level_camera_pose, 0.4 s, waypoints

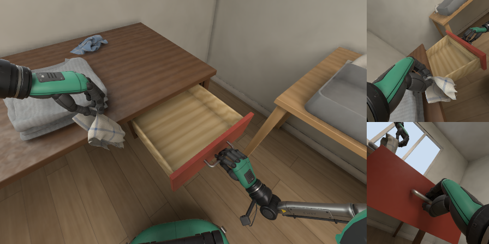R 151 538 242, -58 40 71, -26 -92 30, 5, tips 16 34 123, 20 56 127, 3 52 124, -13 58 121, -27 60 110. L -222 301 264, 13 98 11, -75 17 -63, 0, tips 15 -41 123, 21 -55 125, 5 -53 124, -13 -49 122, -28 -51 109. Base. Head -8 42. Camera 1236, 2 79 61, 100 -3 0
R538635311442540571474408530005t500500500i500500500m500500500r500500500l500500500 L445575316513598511425517437000t500500500i500500500m500500500r500500500l500500500 B500500500 E500500

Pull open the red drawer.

R538635311442540571474408530043t499483501i501520498m501523502r500518501l500517500 L445575316512599512424517437000t501488495i499509497m500503499l500499500
